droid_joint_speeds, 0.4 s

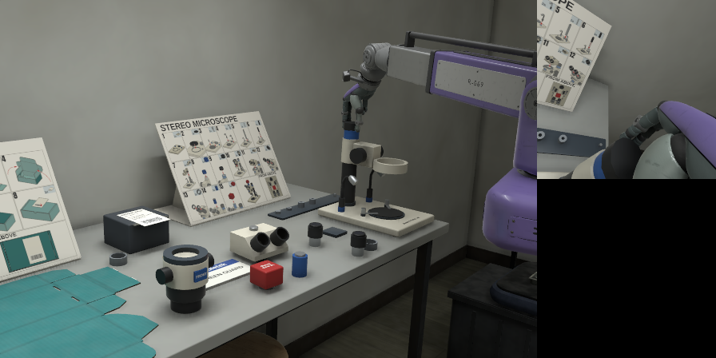R joints 36 94 156 -3 -58 5, 659 -429 262, -2 0 -100, 77 -64 -1, 52, tips 15 14 122, 23 81 123, 6 81 123, -8 31 77, -17 32 69. Torso joints 700. Base. Camera -48 1162 530, 51 -82 -24, -85 -53 3

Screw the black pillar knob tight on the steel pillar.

[0.27, -0.02, 0.154, 1.30, -0.82, -2.55, 0.45, 0.000, 0.005, 0.000, 0.002, 0.008, -0.003, 0.000, -0.005, 0.000, 0.000, 0.000, 0.002, -0.001, 0.002, 0.003, 0.000, 0.000, 0.000, 0.000]
